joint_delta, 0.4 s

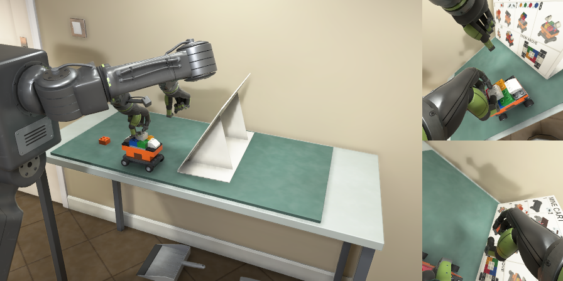R joints 104 46 -120 99 60 -50 70, 569 -231 162, 0 -1 -100, 100 -2 0, 11, tips 18 28 107, 18 65 108, 6 43 74, -10 40 66, -22 39 60. L joints 70 -9 -87 86 32 -94 89, 438 -163 128, 0 -1 -100, -100 3 0, 8, tips 17 -31 105, 18 -64 106, 7 -45 63, -10 -43 56, -22 -42 50. Torso joints 458. Base. Camera -550 -770 693, 84 29 -45, 35 -94 4

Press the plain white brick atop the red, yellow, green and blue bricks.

R502501500504499498502501t500500500i500500500m500500500r500500500l500500499 L500501502503502495498492t501493498i501507498m500500500r500501500l500500500 B500500500
